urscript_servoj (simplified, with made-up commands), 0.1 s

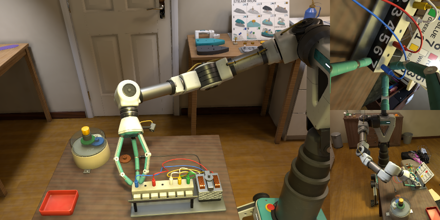R joints 68 6 -54 47 -85 76 113, 653 201 66, -14 74 -66, -1 67 75, 35, tips 0 -37 199, 15 9 200, -15 9 199. Torso joints 288. Camera 507 773 719, 6 -83 -56, -100 -5 -4
servoj([1.1908, 0.0984, -0.9467, 0.8166, -1.4898, 1.3326, 1.9662])
rq_move(205)
set_thumb([0.000, -0.037, 0.199])
set_index([0.015, 0.009, 0.200])
set_middle([-0.015, 0.009, 0.199])
set_torso([0.288])

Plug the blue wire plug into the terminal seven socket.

servoj([1.2046, 0.1080, -0.9457, 0.8419, -1.4874, 1.3430, 1.9922])
rq_move(213)
set_thumb([0.000, -0.025, 0.199])
set_index([0.016, 0.009, 0.200])
set_middle([-0.016, 0.009, 0.200])
